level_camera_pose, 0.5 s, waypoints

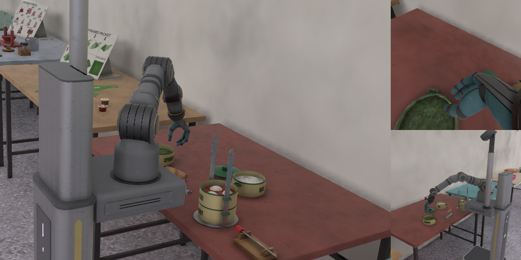R -25 739 2115, -40 90 14, 90 36 23, 22, tips 13 22 104, 18 57 105, 3 56 105. Base. Camera 1589, 2 31 95, 100 -8 0
R494685779460590514590536523022t500500500i500500500m500500500 B500500500

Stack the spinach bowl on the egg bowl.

R494695779460590514590536523022t500501500i500499500m500499499
